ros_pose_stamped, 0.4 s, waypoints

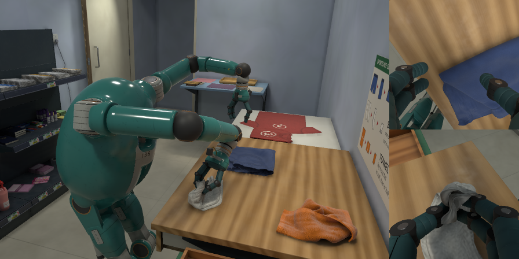R 402 -123 916, -28 -67 -69, -92 38 1, 2, tips 0 -11 146, 12 11 147, -12 6 147. L 434 430 1024, -1 0 -100, 87 -50 0, 66, tips 0 42 145, 12 -41 147, -12 -41 147. Base. Camera 641 -1070 1476, -26 91 -33, 96 29 3
right_pose: {position: {x: 0.4018, y: -0.1229, z: 0.9157}, orientation: {x: 0.513, y: -0.762, z: 0.217, w: 0.330}}
right_gripper: {position: 0.0020}
right_thumb: {thumb_x: 0.0000, thumb_y: -0.0105, thumb_z: 0.1459}
right_index: {index_x: 0.0115, index_y: 0.0108, index_z: 0.1467}
right_middle: {middle_x: -0.0115, middle_y: 0.0064, middle_z: 0.1469}
left_pose: {position: {x: 0.4339, y: 0.4296, z: 1.0237}, orientation: {x: -0.866, y: -0.500, z: 0.004, w: 0.000}}
left_gripper: {position: 0.0659}
left_thumb: {thumb_x: 0.0000, thumb_y: 0.0420, thumb_z: 0.1454}
left_index: {index_x: 0.0115, index_y: -0.0408, index_z: 0.1468}
left_middle: {middle_x: -0.0115, middle_y: -0.0410, middle_z: 0.1470}
base: {forward: 0.0000, left: 0.0000, turn_left: 0.000}

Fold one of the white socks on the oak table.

right_pose: {position: {x: 0.4068, y: -0.1102, z: 0.8974}, orientation: {x: 0.501, y: -0.720, z: 0.271, w: 0.395}}
right_gripper: {position: 0.0016}
right_thumb: {thumb_x: 0.0000, thumb_y: -0.0098, thumb_z: 0.1457}
right_index: {index_x: 0.0115, index_y: 0.0096, index_z: 0.1462}
right_middle: {middle_x: -0.0115, middle_y: 0.0069, middle_z: 0.1462}
left_pose: {position: {x: 0.4343, y: 0.4299, z: 1.0236}, orientation: {x: -0.866, y: -0.500, z: 0.004, w: 0.000}}
left_gripper: {position: 0.0660}
left_thumb: {thumb_x: 0.0000, thumb_y: 0.0416, thumb_z: 0.1455}
left_index: {index_x: 0.0115, index_y: -0.0411, index_z: 0.1468}
left_middle: {middle_x: -0.0115, middle_y: -0.0408, middle_z: 0.1465}
base: {forward: 0.0000, left: -0.0001, turn_left: 0.000}
